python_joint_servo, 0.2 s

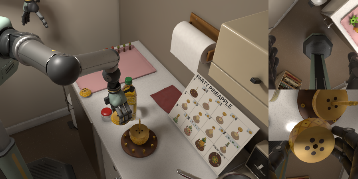R joints 63 128 -87 126 -69 -7 -146, 136 -610 186, -8 -16 -98, -56 -81 17, 80, tips 0 -52 145, 23 41 146, 0 46 147, -23 41 147. L joints 123 19 -124 92 -66 30 -110, 570 124 309, 0 0 -100, 0 -100 0, 126, tips 0 76 145, 23 -74 147, 0 -74 147, -23 -74 147. Torso joints 921. Base. Camera -616 -944 1113, 69 24 -68, 33 -94 0
right.servo_j([1.094, 2.230, -1.527, 2.202, -1.202, -0.126, -2.551])
right.gripper.move(0.080)
right.move_thumb(0.000, -0.052, 0.145)
right.move_index(0.023, 0.041, 0.146)
right.move_middle(0.000, 0.046, 0.147)
right.move_ring(-0.023, 0.041, 0.147)
left.servo_j([2.138, 0.332, -2.171, 1.600, -1.160, 0.521, -1.927])
left.gripper.move(0.126)
left.move_thumb(0.000, 0.076, 0.145)
left.move_index(0.023, -0.074, 0.147)
left.move_middle(0.000, -0.074, 0.147)
left.move_ring(-0.023, -0.074, 0.147)
torso.move(0.921)
base.move(0.000, 0.000, 0.000)

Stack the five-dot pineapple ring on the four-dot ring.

right.servo_j([0.917, 2.246, -1.370, 2.099, -1.203, 0.010, -2.365])
right.gripper.move(0.065)
right.move_thumb(0.000, -0.045, 0.145)
right.move_index(0.023, 0.039, 0.146)
right.move_middle(0.000, 0.040, 0.147)
right.move_ring(-0.023, 0.040, 0.146)
left.servo_j([2.138, 0.332, -2.171, 1.602, -1.159, 0.520, -1.926])
